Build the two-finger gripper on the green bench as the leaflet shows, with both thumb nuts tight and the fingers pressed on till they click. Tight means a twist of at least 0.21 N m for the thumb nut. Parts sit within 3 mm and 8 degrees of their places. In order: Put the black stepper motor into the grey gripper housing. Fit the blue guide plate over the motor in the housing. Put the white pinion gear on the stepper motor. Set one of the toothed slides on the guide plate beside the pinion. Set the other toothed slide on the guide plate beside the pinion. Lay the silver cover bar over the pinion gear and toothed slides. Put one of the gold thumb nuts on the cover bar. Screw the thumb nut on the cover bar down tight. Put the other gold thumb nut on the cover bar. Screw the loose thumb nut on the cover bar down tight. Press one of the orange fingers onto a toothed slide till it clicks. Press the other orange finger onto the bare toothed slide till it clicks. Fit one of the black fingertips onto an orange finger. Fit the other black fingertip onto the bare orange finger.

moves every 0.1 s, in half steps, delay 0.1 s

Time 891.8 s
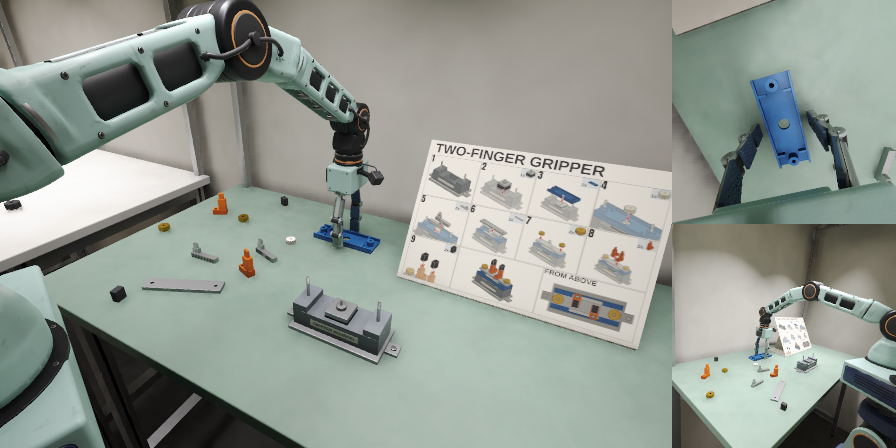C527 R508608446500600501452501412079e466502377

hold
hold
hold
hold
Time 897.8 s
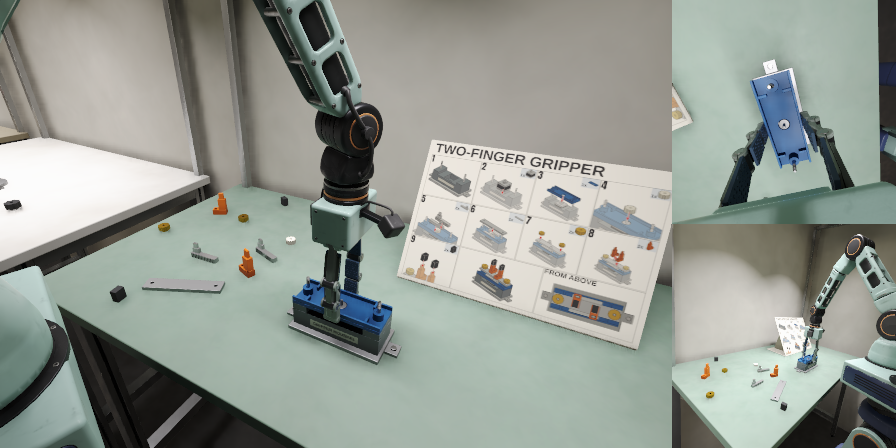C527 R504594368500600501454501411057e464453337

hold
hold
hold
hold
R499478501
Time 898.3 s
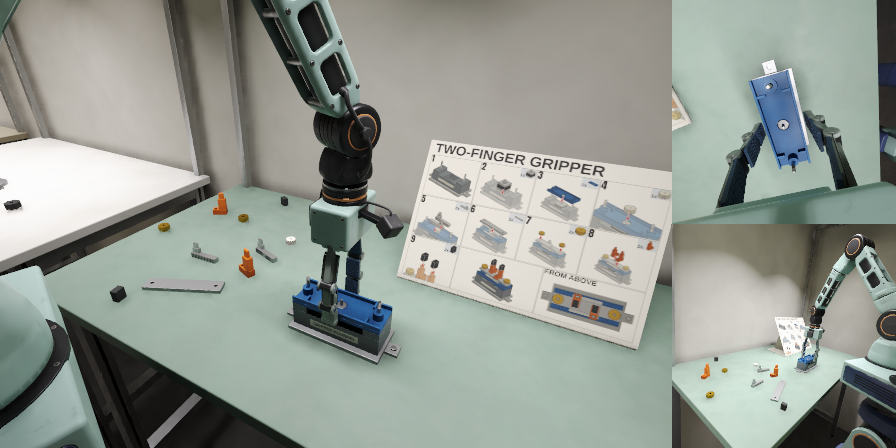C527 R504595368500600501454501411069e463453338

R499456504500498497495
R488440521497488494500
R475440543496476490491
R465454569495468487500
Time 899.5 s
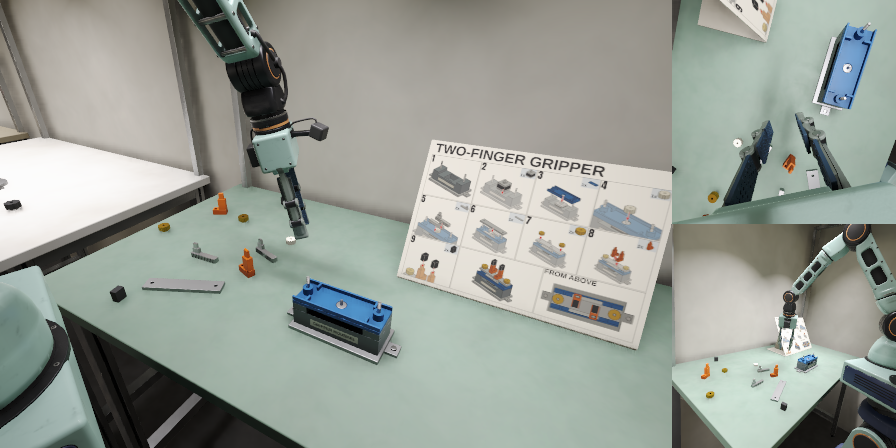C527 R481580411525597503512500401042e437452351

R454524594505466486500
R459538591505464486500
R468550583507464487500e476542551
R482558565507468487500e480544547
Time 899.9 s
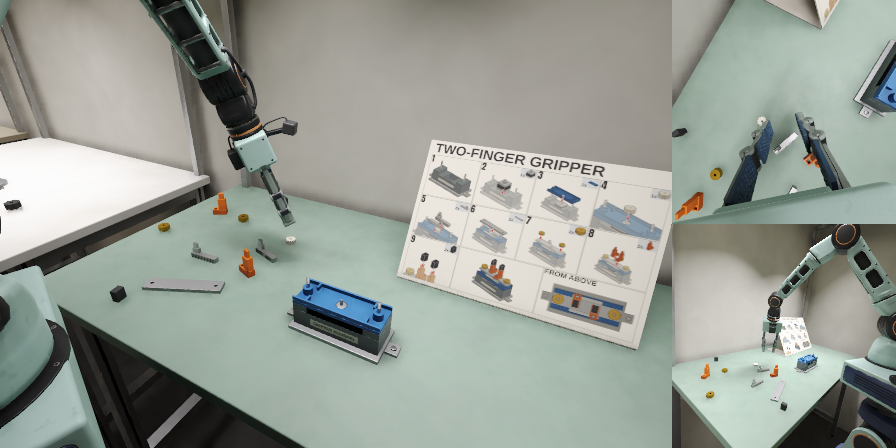C527 R472585429532594512534500406042e431458360

R492562545507474490500e478542543
R499550524506482494500e482532530
R503532508504490496500
R506514500
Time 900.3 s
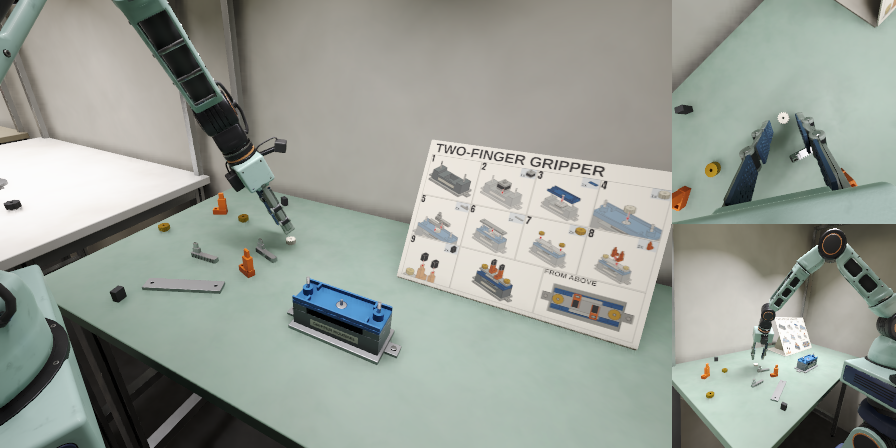C527 R469597440536591522552500415042e427467369

R503504500
hold
hold
hold
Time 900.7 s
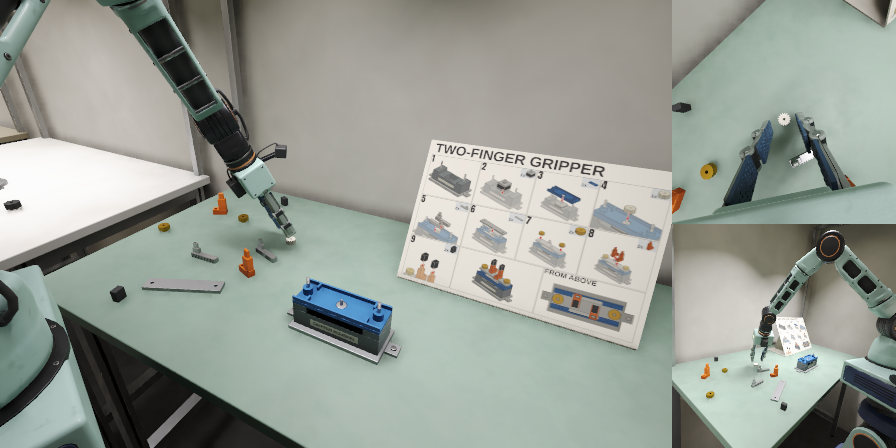C527 R469599440537590523553500415042e426468370

hold
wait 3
R506514503
R511526508
R514532508
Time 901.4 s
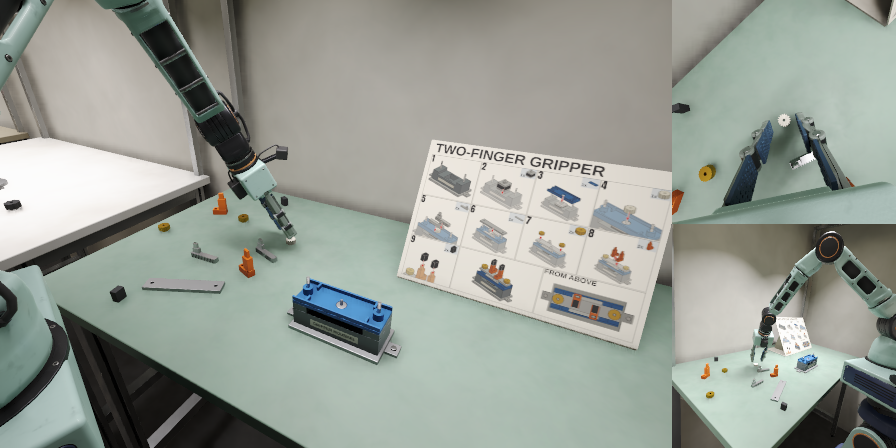C527 R470601440537590523553500415042e426469371

R511530508
R509520505
R506514503
R503506503
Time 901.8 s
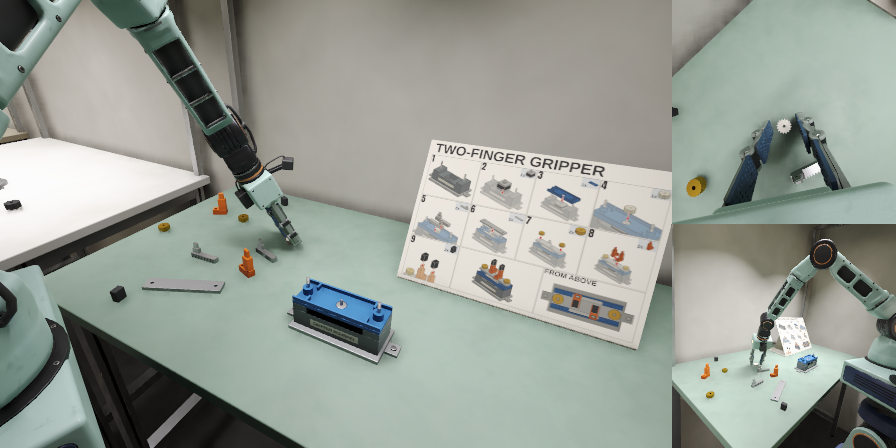C527 R473606442537590523553500415042e427474375

hold
hold
R500500500500500500467
hold
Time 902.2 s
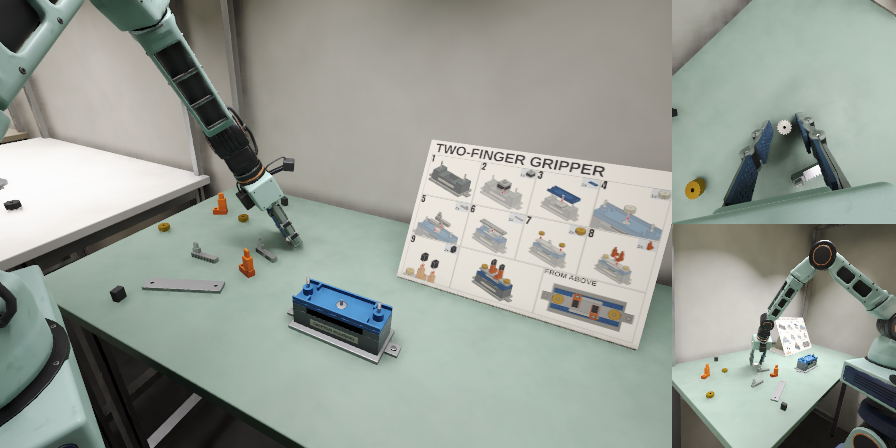C527 R473607442537590523553500415040e427475375

hold
hold
hold
hold
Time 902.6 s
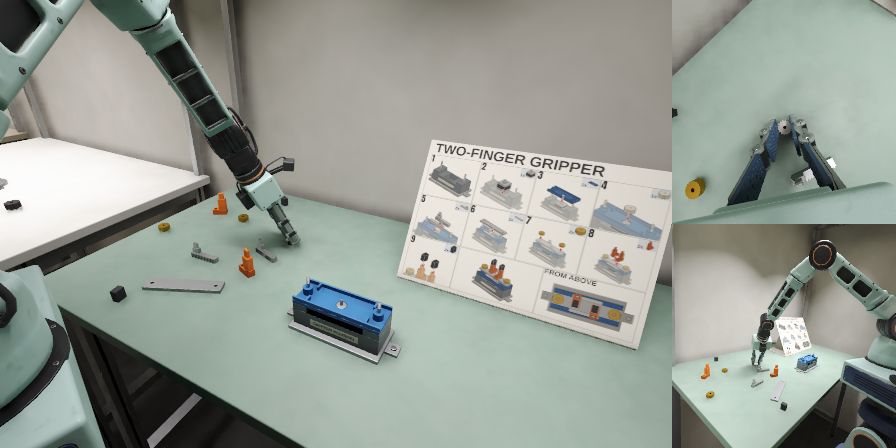C527 R473607442537590523553500415021e427475375

hold
hold
R504482490
R509466476
R522458449
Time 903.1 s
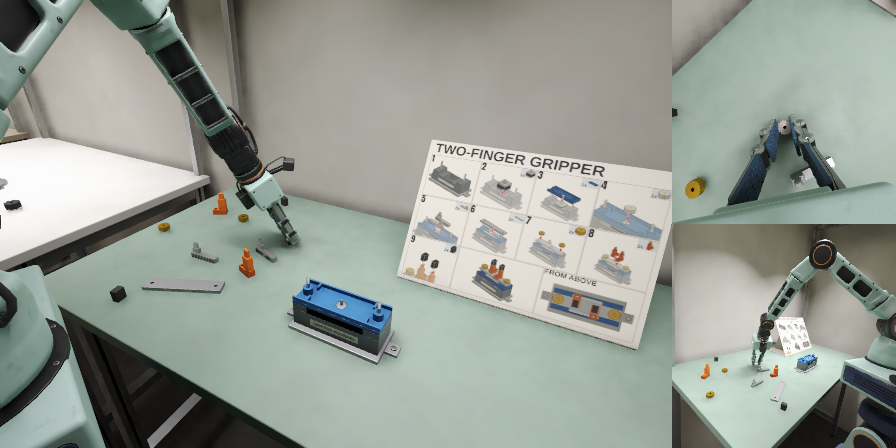C527 R473606441537590523553500415021e427474374

R532460423
R538462409
R538464403499500501500
R539466402
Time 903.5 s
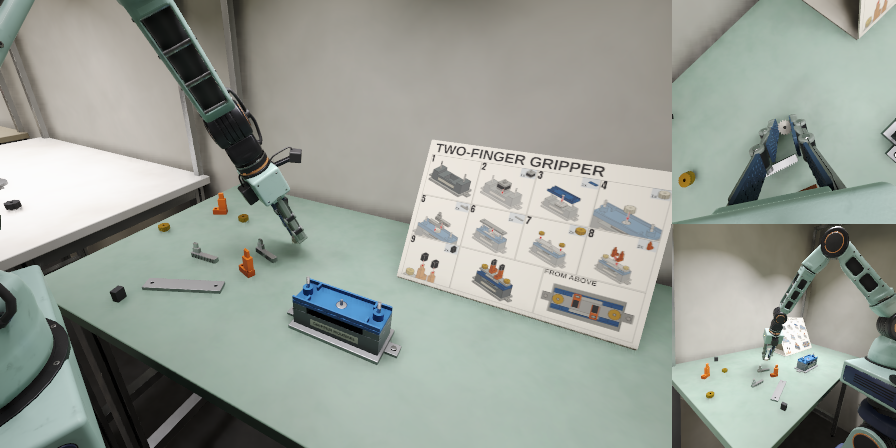C527 R479597426537590524553501415021e428462365

R540468403
R539470404
R539472404
R539474404
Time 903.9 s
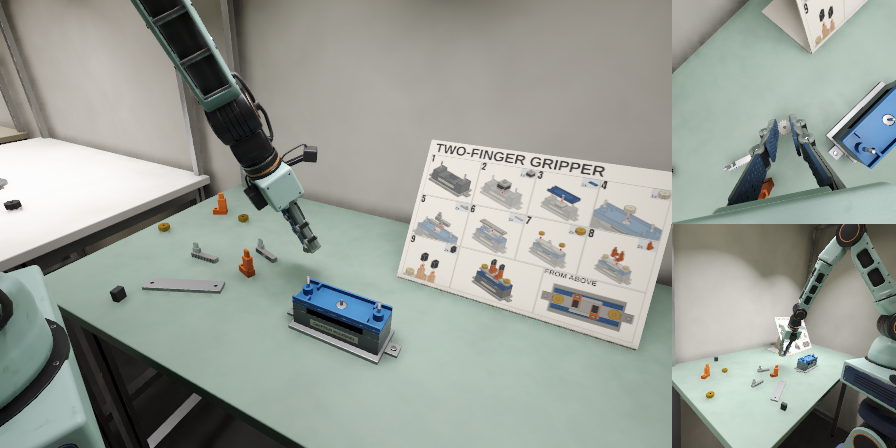C527 R488589405536590524554501416021e431452353

R542476402
R540482400
R539488404
R534500416
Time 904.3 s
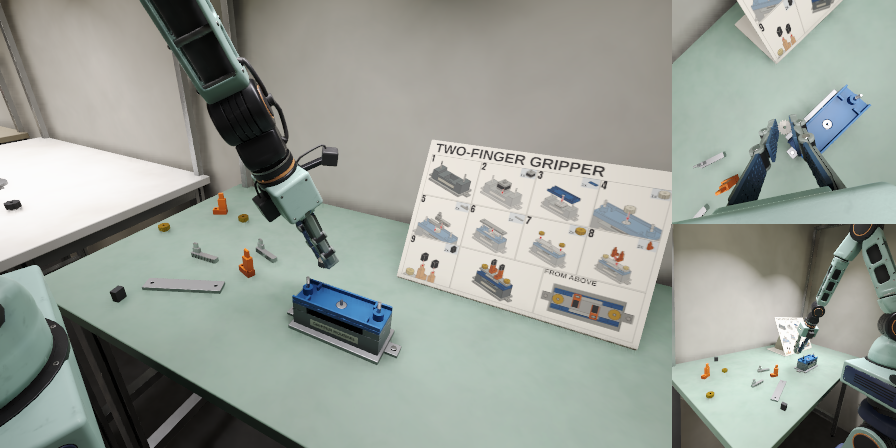C527 R497584383536590524554501416021e436445341

R528514430e506506508
R519522457e496516533
R508522483e496518535
R503512494e498512523
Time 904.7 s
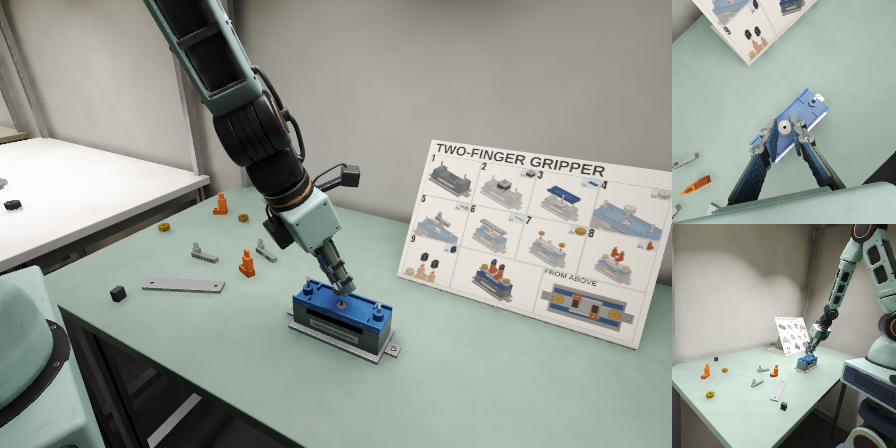C527 R503586369536590524554501416021e438446340

R501504499e497504509
Re499500501
hold
hold
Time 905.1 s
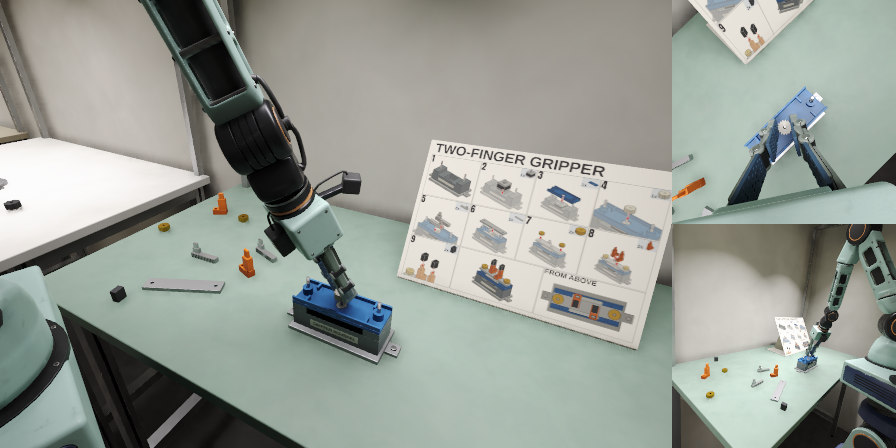C527 R503588368536590523553500415021e438447343

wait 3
R499506501
R500510503
R501514501
R500516500501500499500
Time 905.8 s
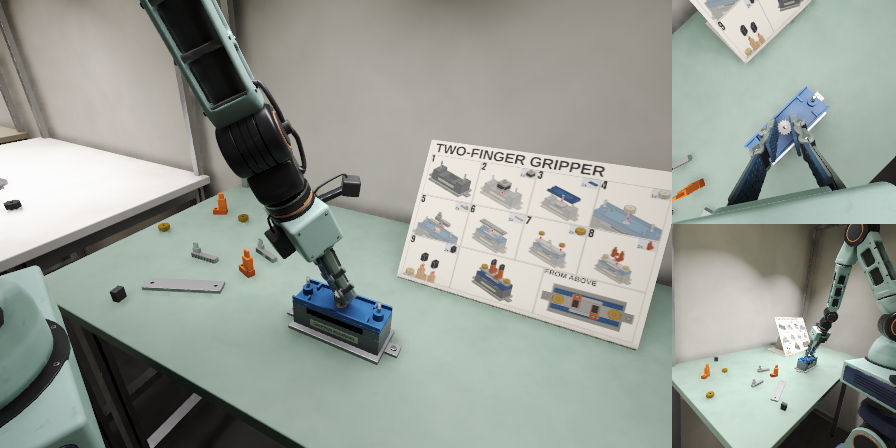C527 R503589368536590523553500415021e438448345

R500514500
R500512500
hold
R500502500
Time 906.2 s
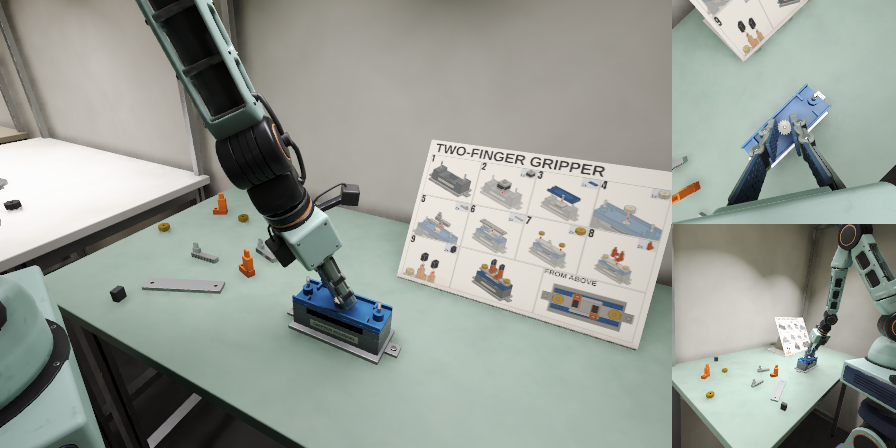C527 R503592368537590524553501415021e437451350

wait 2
R500502500499500501510
R500502500499500501508
R500500500500500500500
hold
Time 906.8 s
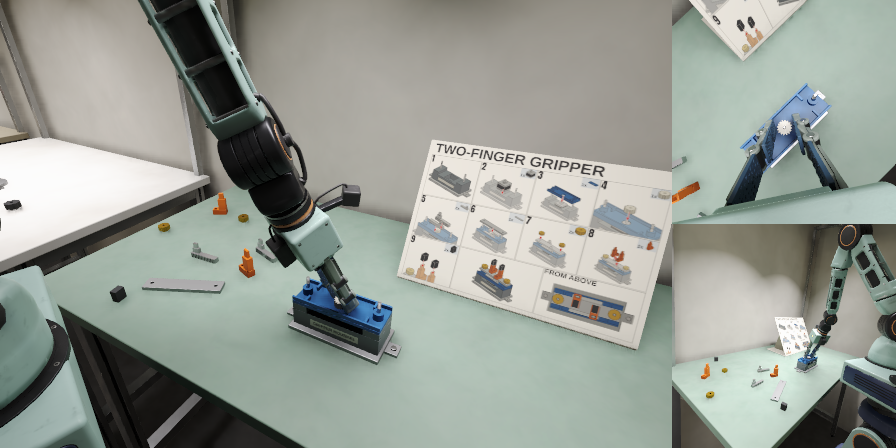C527 R504592368536590523553500415029e438451350

R500500500
hold
hold
hold
R497482503
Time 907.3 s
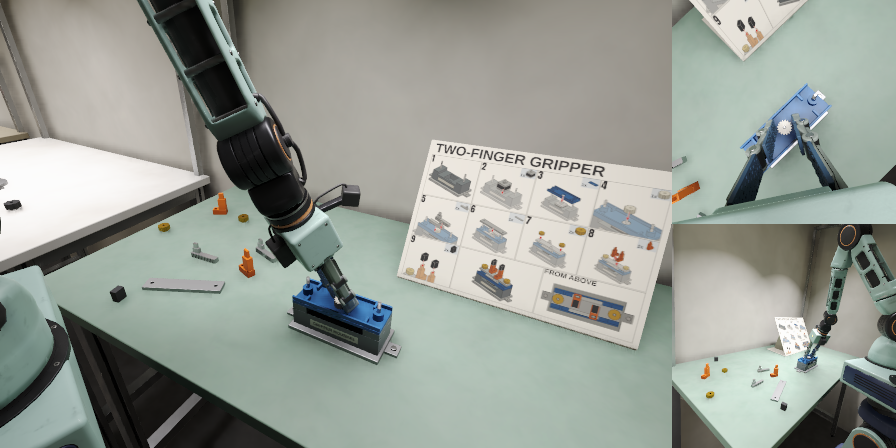C527 R503592368537590524554500416029e438451350

R490464510500498500503
R468468533500496500500
R446480559500494500503
R432490576499492501500
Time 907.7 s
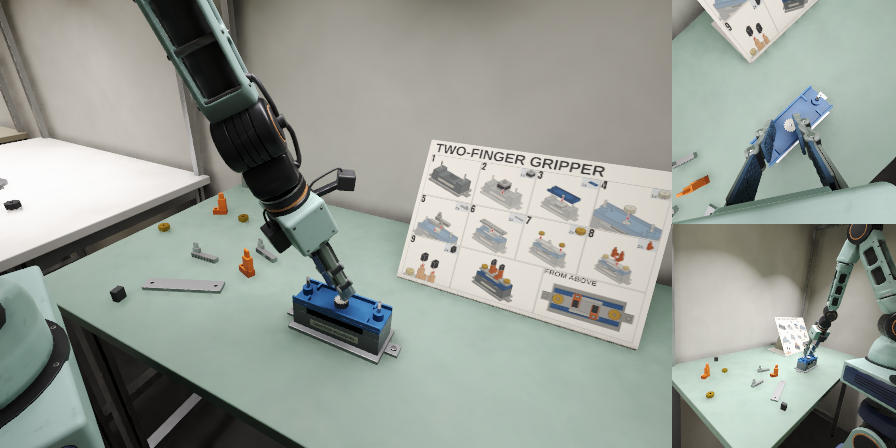C527 R500587371536590524555501416032e435446343

R431496578499492501503
R432500576500492500500
R428502578500492500500
R429502576500492500500
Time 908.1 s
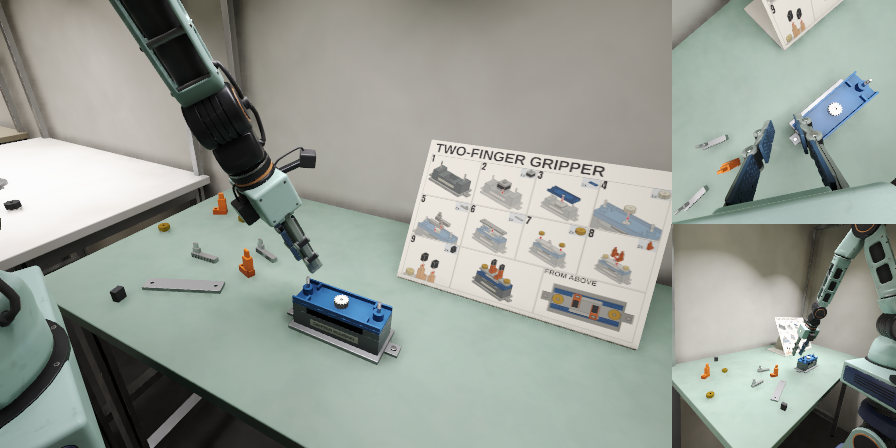C527 R485586388535590526560500420037e427446343

R432504576501492501500
R430506579500492503500
R434508578499492501500
R434512581500492500500
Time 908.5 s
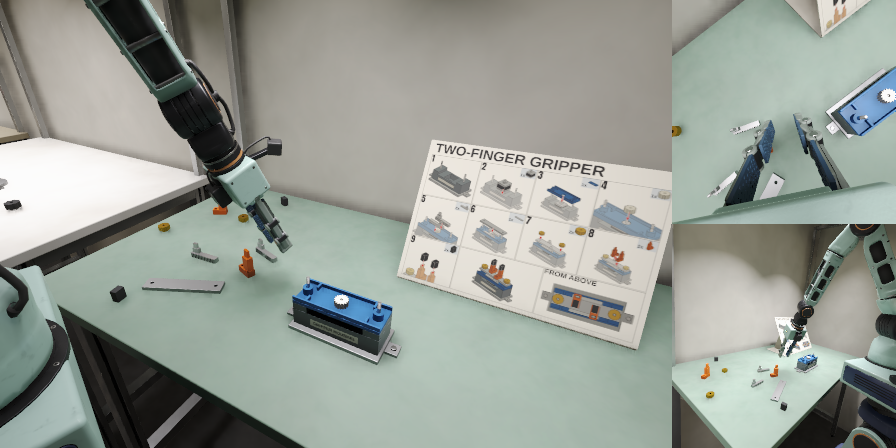C527 R470587405533591527564500423037e421449348

R438520579501492501500
R448528575501492501500
R462534563501492501500
R480532541
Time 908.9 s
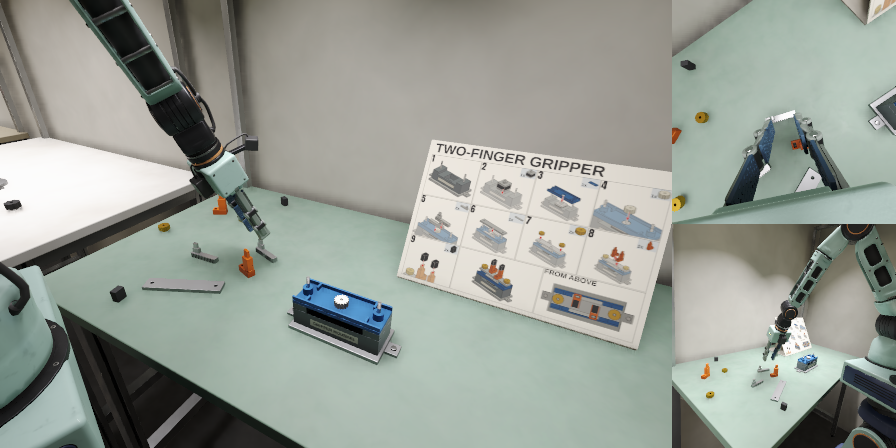C527 R456591422531591528568500427037e416455356

R496524521
R503512508
hold
R500500500500498500500
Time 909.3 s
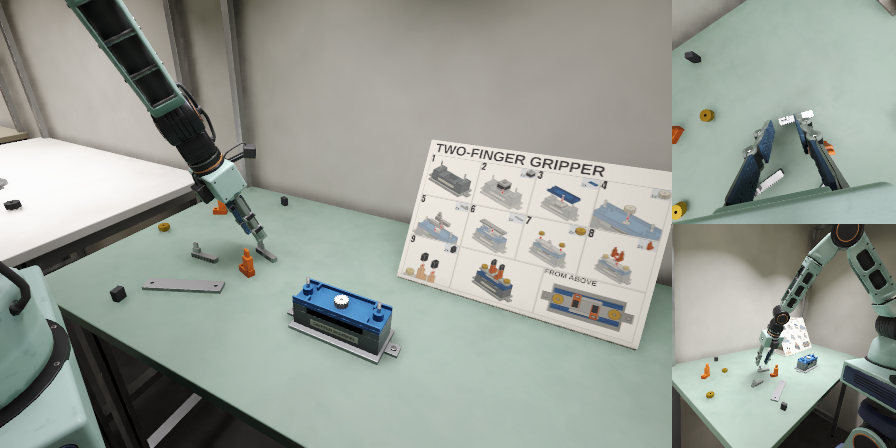C527 R454596428530591529569500428037e415460362

hold
hold
hold
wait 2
R504514504
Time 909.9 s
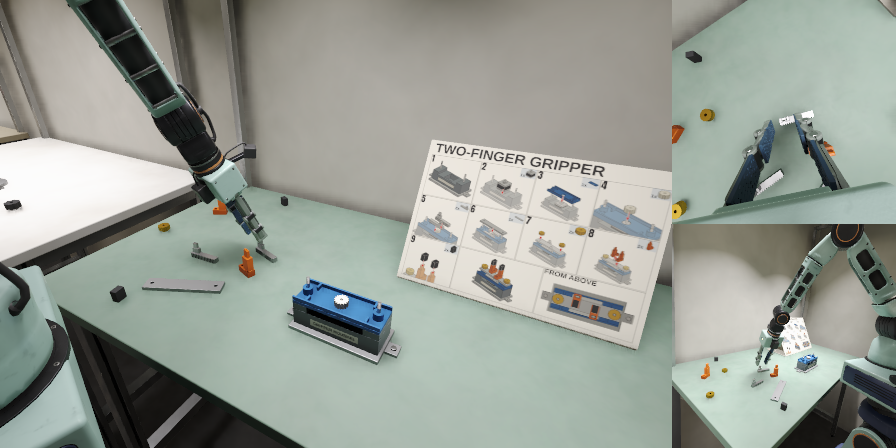C527 R454596428530591529570500429037e415460361

R509526508
R512532511
R510530510
R507522507
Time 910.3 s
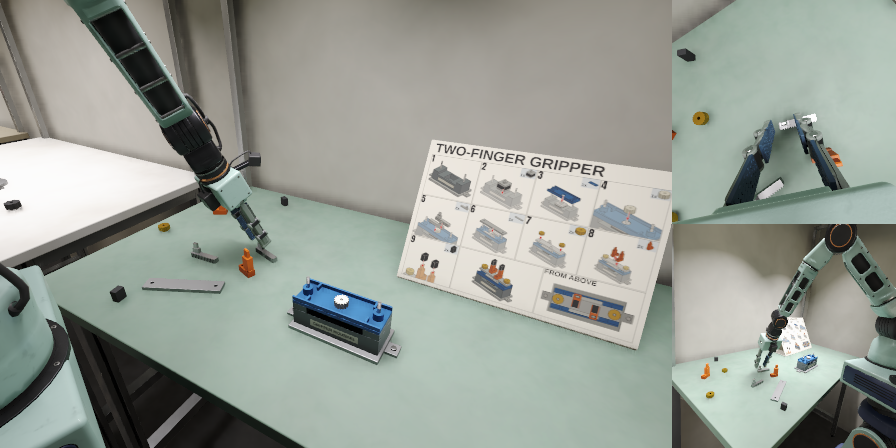C527 R456602430530591529570500429037e416463365

R504512504
R501504501
hold
R501500499500500500471
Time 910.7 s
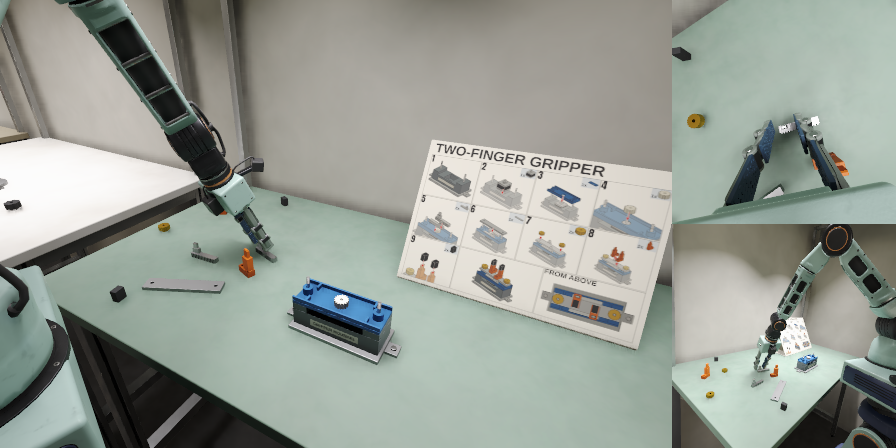C527 R456604431530591529570500429037e416466368

hold
R500500500
hold
hold
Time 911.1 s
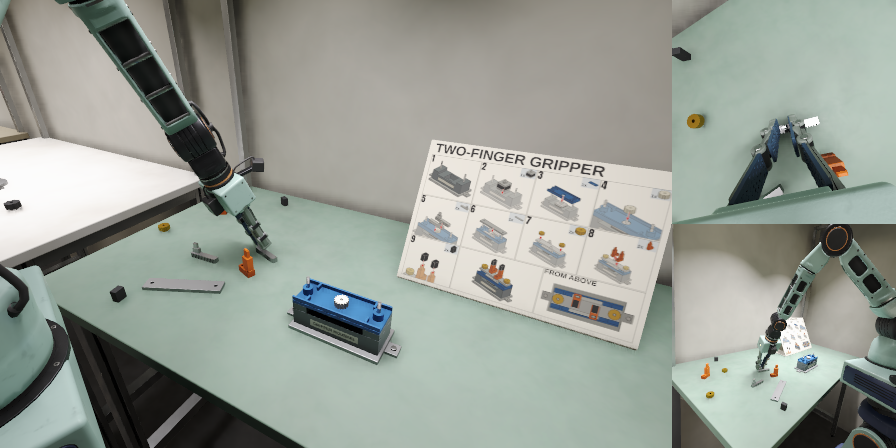C527 R457604431530591529570500429017e416466368

hold
hold
hold
R506484497500498500500
R514468491500496500500
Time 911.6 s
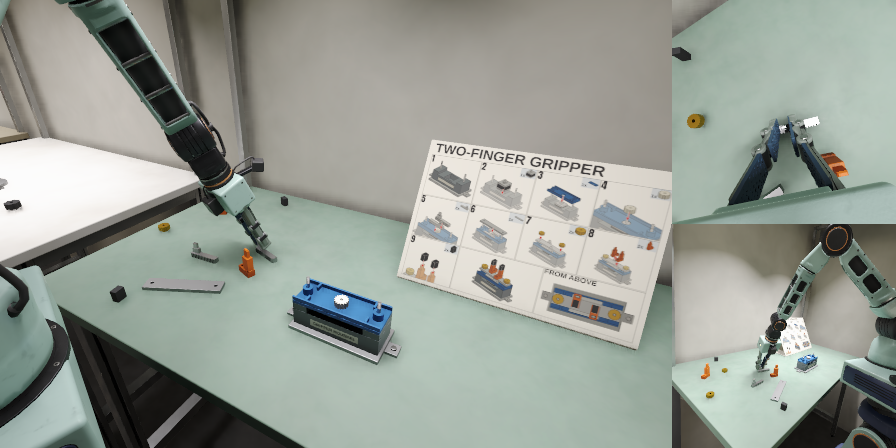C527 R457604431530591529570500429017e416466368

R542460476500494500500
R567464465499492501500
R580470454499488501500
R585474449500488500500
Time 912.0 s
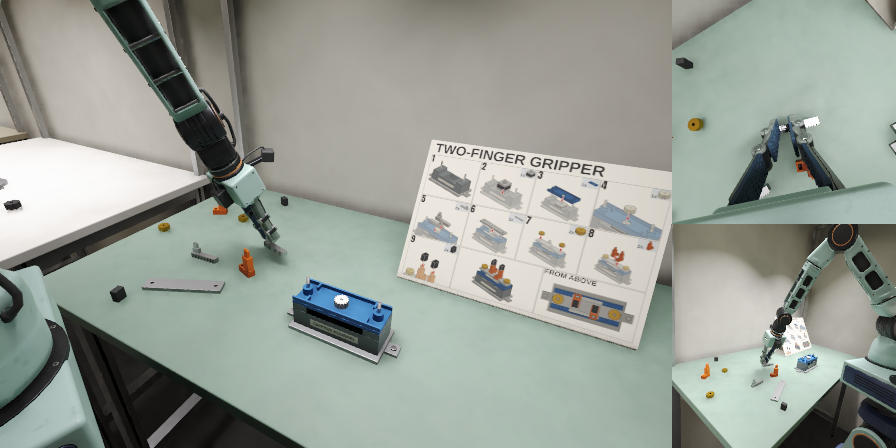C527 R465597426528591531573500432017e424459362

R579478443500488500500
R574478438500488500500
R569476431500490500500
R562476424500490500500
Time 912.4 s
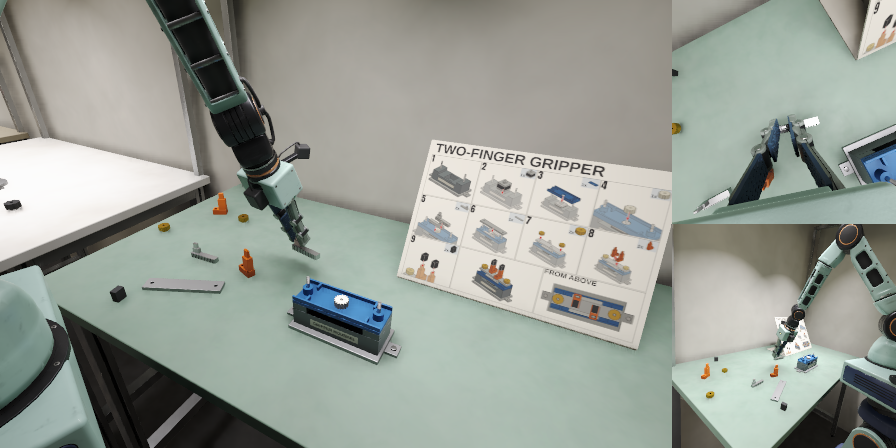C527 R483591414525591533579500439017e441453351

R551478418500488500500
R542478416499488501500
R532482420499490501500
R525484427500492500500
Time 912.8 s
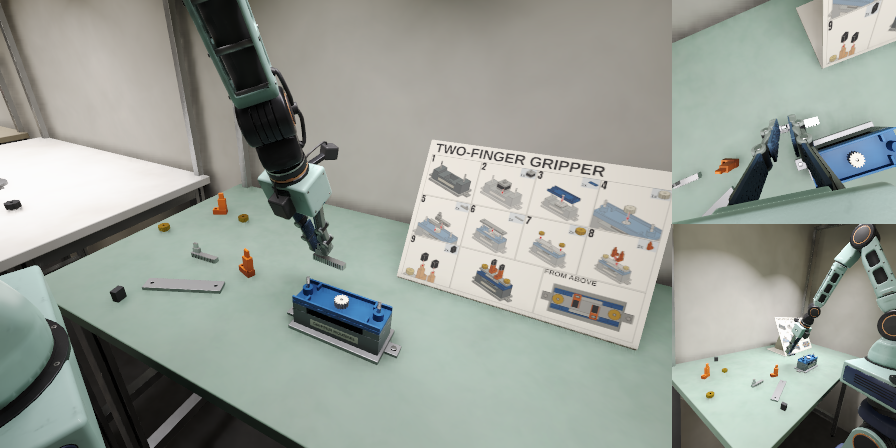C527 R494586397522591536584500446017e455447334

R520488433500492500500
R517492433500492500500
R519496440500494500500
R513504460
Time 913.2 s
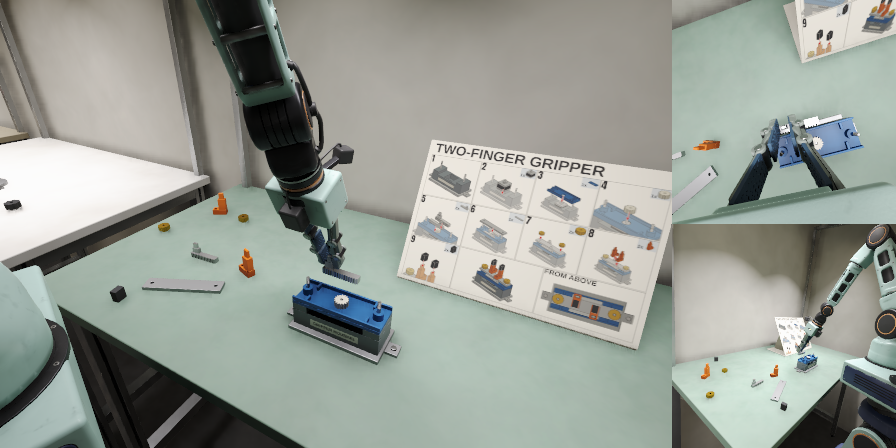C527 R499583381520591537588500452017e461444317

R507510479499498501500
R503508491
hold
hold
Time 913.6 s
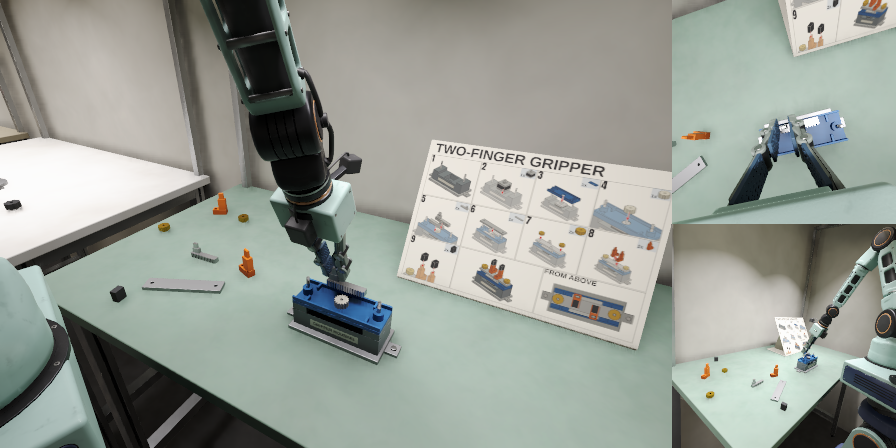C527 R501584375519591537589500454017e465445311

hold
hold
hold
hold
R501504501
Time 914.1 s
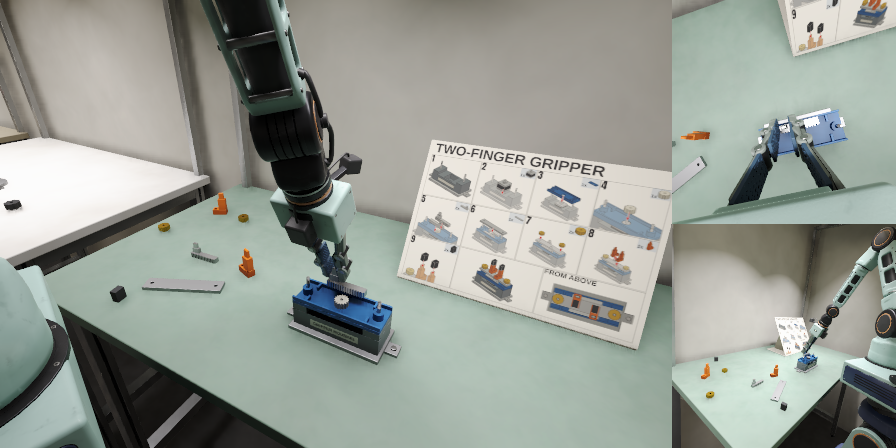C527 R501584375519591537589500454017e465445312

R503510500
R501516501500498500500
R500516500
R500514500
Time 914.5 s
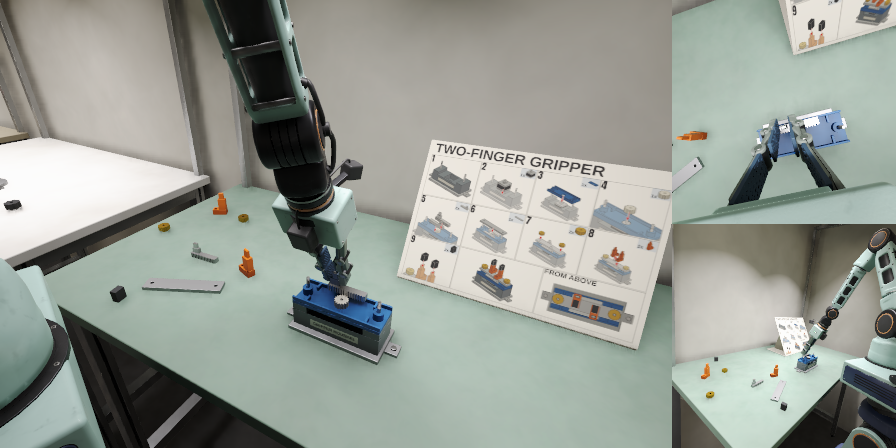C527 R501587376519591538589501454017e465446314

R500516497
R500518497
hold
hold
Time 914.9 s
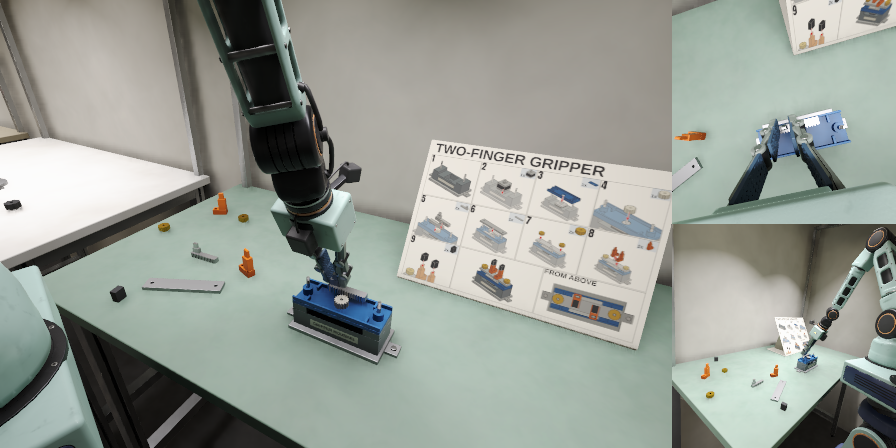C527 R501588375519590538589500454017e464446318

hold
R500502500
R500492500
R500484500
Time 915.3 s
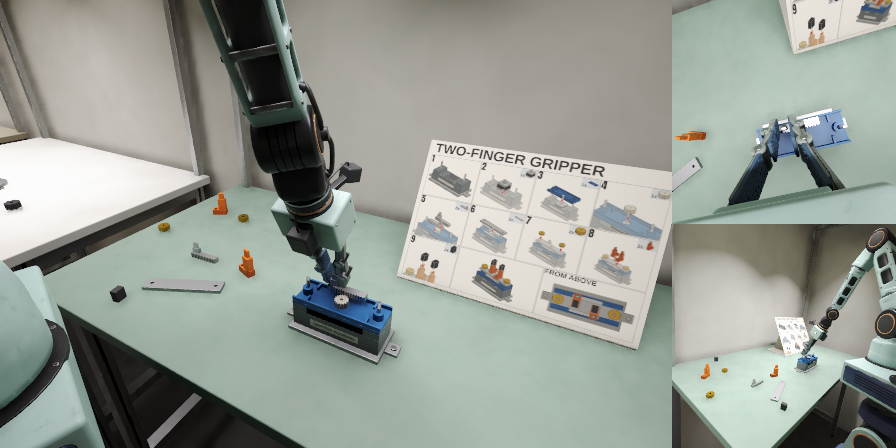C527 R501588375519591537589500454017e465446317

R501478501
R501486501
hold
hold
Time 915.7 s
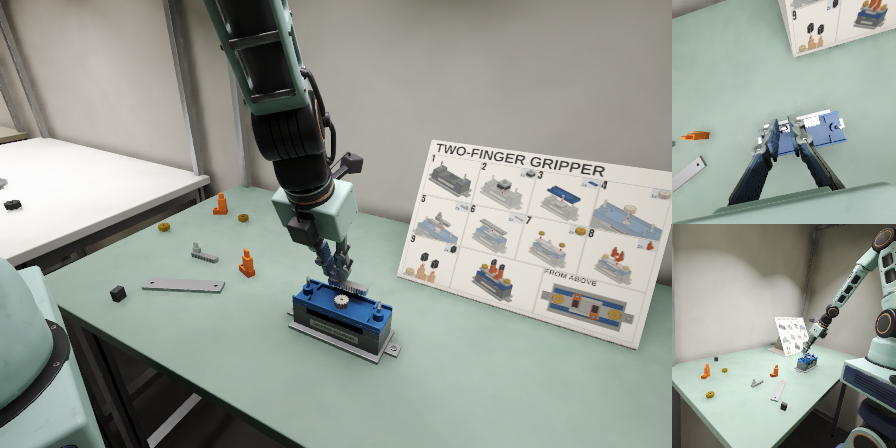C527 R501584376519591537589500454017e465445311

hold
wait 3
R500504497497500500500
R498512496
R499516499
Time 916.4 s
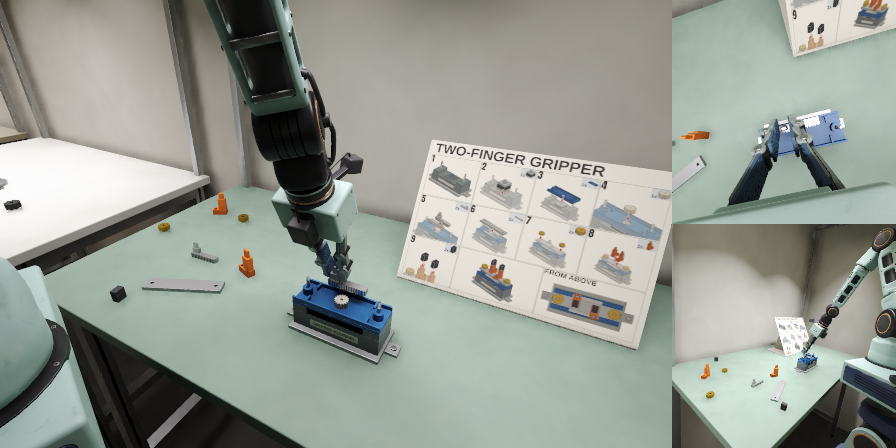C527 R501585375519591536589500454017e466446312

R499516501
R500514500
R500512500
Re498502517
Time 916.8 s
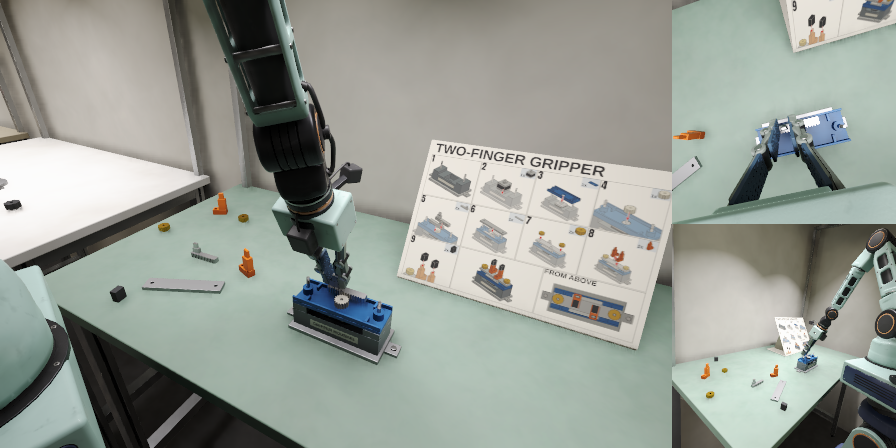C527 R501588375519591537589500454017e465446317

R500502500
R501500499499502501500
hold
R500500500500500500500
